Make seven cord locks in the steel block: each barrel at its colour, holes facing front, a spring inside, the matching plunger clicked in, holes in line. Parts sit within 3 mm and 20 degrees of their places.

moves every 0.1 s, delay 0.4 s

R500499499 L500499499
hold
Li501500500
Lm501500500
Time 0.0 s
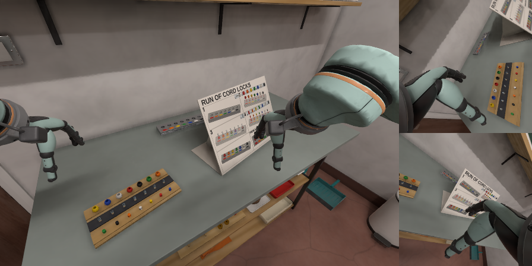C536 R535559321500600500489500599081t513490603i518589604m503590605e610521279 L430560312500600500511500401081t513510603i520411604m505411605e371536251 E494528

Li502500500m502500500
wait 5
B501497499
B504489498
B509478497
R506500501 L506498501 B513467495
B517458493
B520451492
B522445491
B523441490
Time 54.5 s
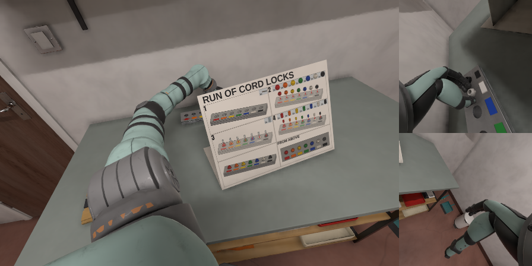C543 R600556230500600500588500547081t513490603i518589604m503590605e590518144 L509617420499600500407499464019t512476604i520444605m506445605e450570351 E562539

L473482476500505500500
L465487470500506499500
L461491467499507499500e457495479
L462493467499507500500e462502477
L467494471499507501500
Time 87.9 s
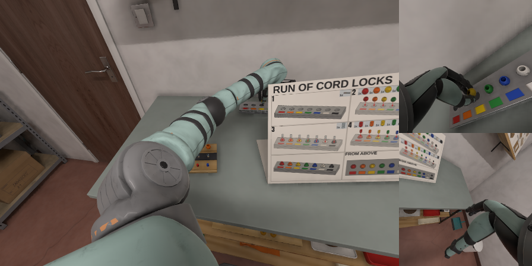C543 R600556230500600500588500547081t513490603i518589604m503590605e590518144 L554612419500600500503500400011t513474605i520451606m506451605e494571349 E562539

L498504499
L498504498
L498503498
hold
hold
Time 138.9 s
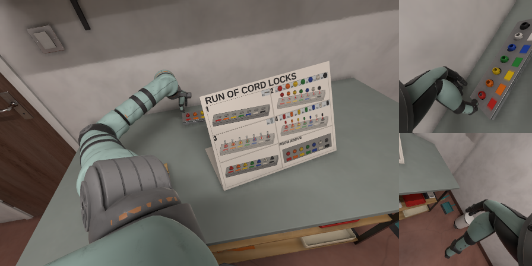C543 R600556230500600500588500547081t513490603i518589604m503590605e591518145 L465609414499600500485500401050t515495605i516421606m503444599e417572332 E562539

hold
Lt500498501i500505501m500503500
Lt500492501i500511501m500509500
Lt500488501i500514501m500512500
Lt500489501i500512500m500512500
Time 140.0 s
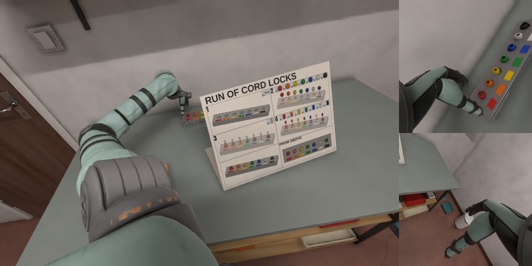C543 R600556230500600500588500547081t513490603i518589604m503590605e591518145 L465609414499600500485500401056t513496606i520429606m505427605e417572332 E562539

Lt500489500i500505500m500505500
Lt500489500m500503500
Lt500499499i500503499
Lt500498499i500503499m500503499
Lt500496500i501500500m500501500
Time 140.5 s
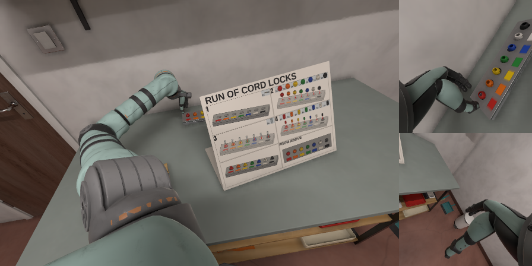C543 R600556230500600500588500547081t513490603i518589604m503590605e591518145 L465609414499600500485500401028t513486605i520446606m505445605e417572332 E562539

Lt500496500i500499500
Lt500496500
Li500501500m500501500
L499498499m500502499
L496496497t499500500i500499500m500500499
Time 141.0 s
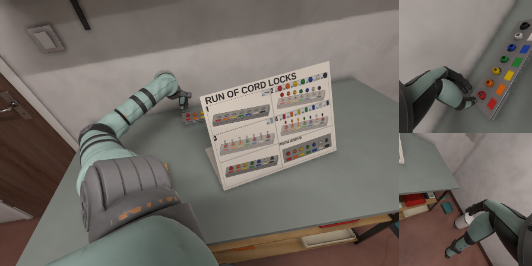C543 R600556230500600500588500547081t513490603i518589604m503590605e591518145 L465609414499600500485500401015t513476604i520449605m505448605e417572332 E562539

L491494494t499499500i500499500m500499500
L483494490500504499500
L475496485500510499500
L466497481500515500500
L460497478500517500500
L458496476500518500500
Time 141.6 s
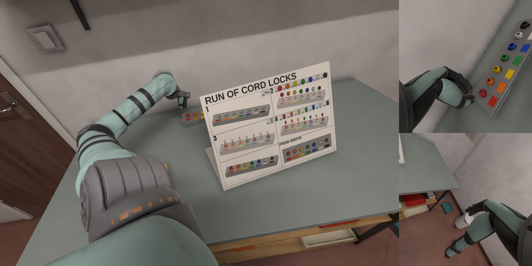C543 R600556230500600500588500547081t513490603i518589604m503590605e591518145 L462608413500600500484500401013t513474604i520448605m505449605e414572329 E562539

L457496476500518500500
L457497477500518500500
L457497477500519500500e490504478
L457497476500519500500e492502482
L460497477499519500500e494499487
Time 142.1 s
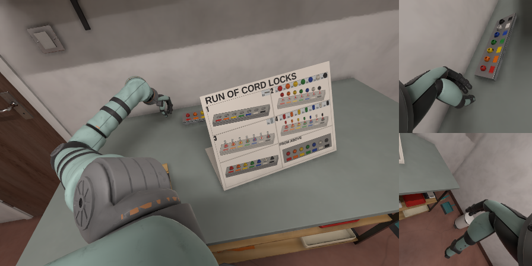C543 R600556230500600500588500547081t513490603i518589604m503590605e591518145 L444607403500600500459500409012t512473604i520448605m505448605e405574316 E562539

L464497480499519500500
L470497484499518500500
L479497488500515500500
L487498492500512500500
L494498495499507501500
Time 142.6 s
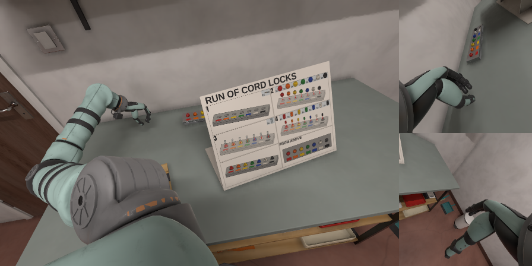C543 R601556230500600500588500547081t513490603i518589604m503590605e591518145 L420606390501600501427501431012t512473604i520448605m505448605e399575304 E562539

L498498498
hold
hold
B501499501
B508495505
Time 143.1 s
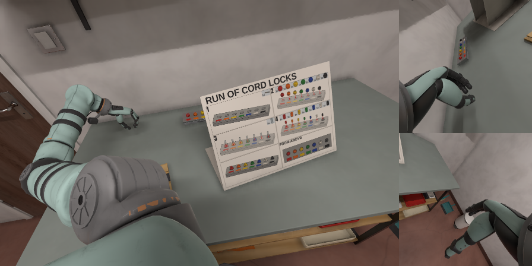C543 R601556230500600500588500547081t513490603i518589604m503590605e591518145 L411605385501600501414501449012t512473604i520448605m505448605e398573304 E562539

B520487514
B532480522
B539476526
B539476526
B532480522
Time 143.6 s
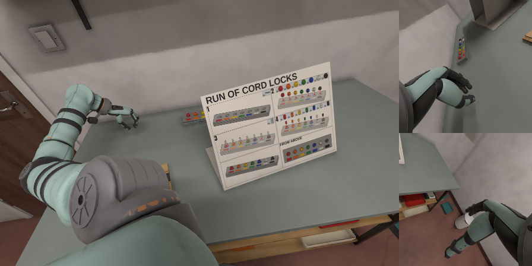C543 R601556230500600500588500547081t513490603i518589604m503590605e593519145 L412606385501600500414501449012t512473604i520448605m505448605e400572305 E562539

B519488513
hold
hold
hold
hold
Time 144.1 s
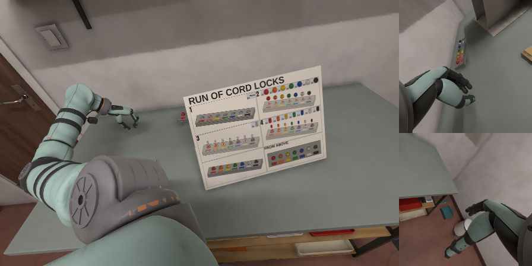C543 R600557230499600500588501547081t513490603i518589604m503590605e588518145 L410604385499600500414500449012t512473604i520448605m505448605e395572305 E562539

hold
hold
hold
hold
hold
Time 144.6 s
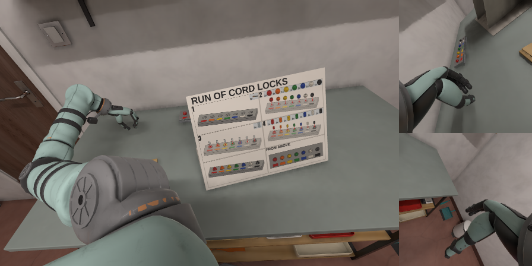C543 R601556230500600500588500547081t513490603i518589604m503590605e593518145 L412606385501600500414501449012t512473604i520448605m505448605e400572305 E563539

hold
L499498493
L496498486
L491499478500499500500
L487500470500498500500
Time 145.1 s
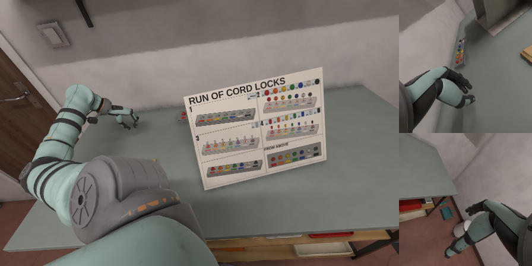C543 R601556230500600500588500547081t513490603i518589604m503590605e591518145 L411605385500600500414500449012t512473604i520448605m505448605e399572305 E562539

L484500461500497500500
L482500455500497499500
L481500453499497499500e498509458
L481501452499496500500e503513457
L481502452499496500500e505511458
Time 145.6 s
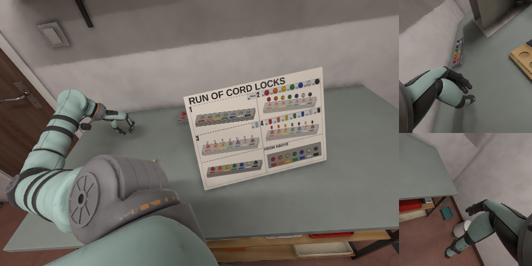C543 R601556230500600500588500547081t513490603i518589604m503590605e591518145 L407606374500600501415500447012t512473604i520448605m505448605e394574291 E562539

L481501453499497499500e508511461
L481502453499497499500e509508463
L481505455499497500500e510505464
L484510462499497500500
L489514472499497500500
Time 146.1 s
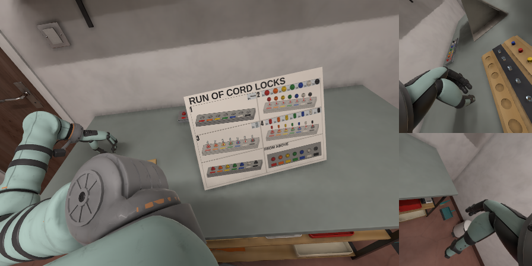C543 R601556230500600500588500547081t513490603i518589604m503590605e591518145 L398607351500600501419500441012t512473604i520448605m505448605e395578271 E562539

L494515485499497500500
L498513495500497500500
L499507499
hold
L500499500
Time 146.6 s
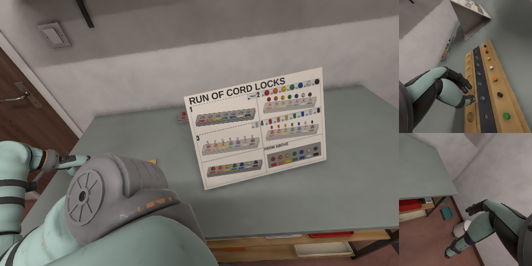C543 R601556230500600500588500547081t513490603i518589604m503590605e591519146 L389611330500600500423500436012t512473604i520448605m505448605e401583255 E562539

hold
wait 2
L500500500
hold
L500499500
hold
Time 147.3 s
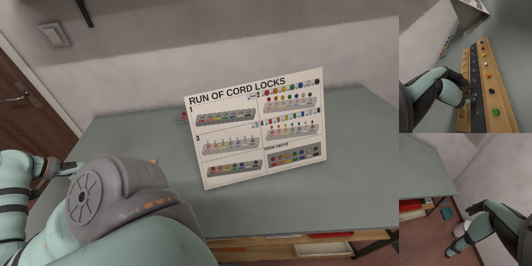C543 R601556230500600500588500547081t513490603i518589604m503590605e591518145 L389615328500600500425500434012t512473604i520448605m505448605e403585253 E562539

hold
L501503500
L501507500499500500500
L500508500
L500506500
L500503500
hold
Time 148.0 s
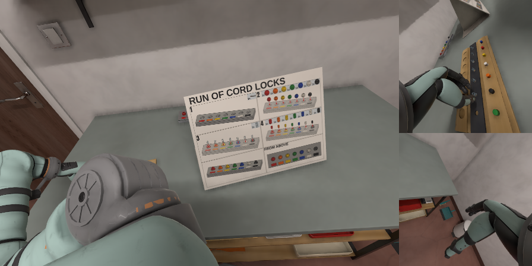C543 R601556230500600500588500547081t513490603i518589604m503590605e591518145 L389617328500600500425500434012t512473604i520448605m505448605e404586254 E562539

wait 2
Lt500496500i500505500m500505500
hold
Li500505500m500505500
Lt500496500i500505500m500505500
Li500505500m500505500
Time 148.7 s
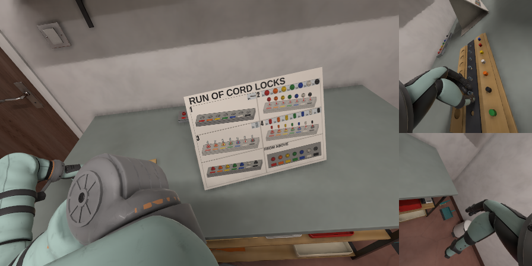C543 R601556230500600500588500547081t513490603i518589604m503590605e591518145 L389619329500600500425499434012t512473604i520448605m505448605e404587254 E562539

Lt500496500i500505500
Lt500500499i499501499m500500499
Lt501500500m500498500
hold
Li500501500m500501500
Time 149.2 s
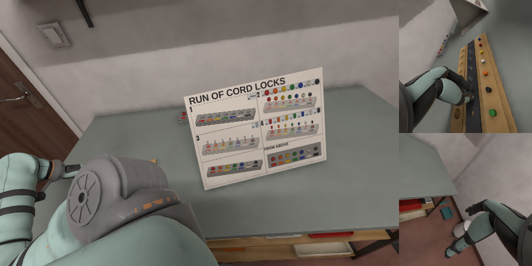C543 R601556230500600500588500547081t513490603i518589604m503590605e591518145 L389619329500600500425499434000t512468604i521455606m505456606e404587254 E562539

L500498500500500499500m500501500
L500497500
L499493500t500498499i500502499
L499487499
L504482502m500501500
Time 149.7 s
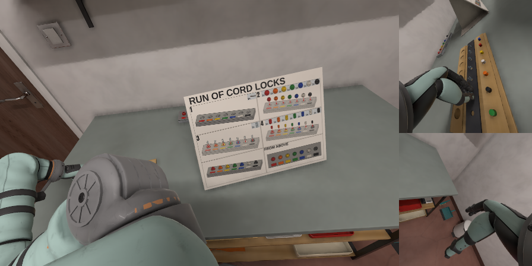C543 R601556230500600500588500547081t513490603i518589604m503590605e591518145 L389619329500600500425500434001t513469605i520455606m505456605e404587254 E562539

L512477508e495492501
L522477515e495495506
L533485523e496501514
L540493528
L543496530
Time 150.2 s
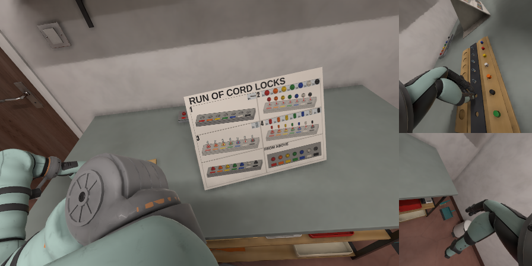C543 R601556230500600500588500547081t513490603i518589604m503590605e591518145 L390615329500600500425500434000t513468604i520456605m505456605e402584254 E562539

L543498530e499509525
L543499530e501511529
L543499530e502511532
L543499530e502508534
L543499530e504508536
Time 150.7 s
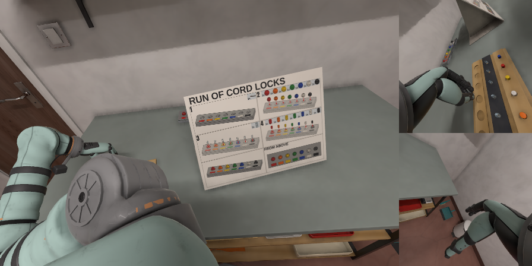C543 R601556230500600500588500547081t513490603i518589604m503590605e591518145 L408608342500600499425499434000t513469604i520456605m505456606e400584261 E562539

L543498530e506507538
L543498530e508506540
L543499529501500500500e511506541
L543499530e514505542
L543498530e517503542
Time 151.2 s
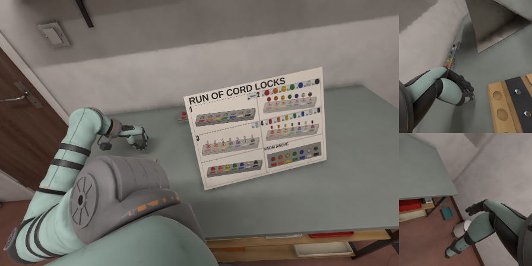C543 R601556230500600500588500547081t513490603i518589604m503590605e591518145 L434608361500600499424500434000t513469604i520456605m505456606e401589284 E562539

L542498529e520502541
L542498529e523502541
L543498530e525500540
L543498530e528499539
L543498529e531498536
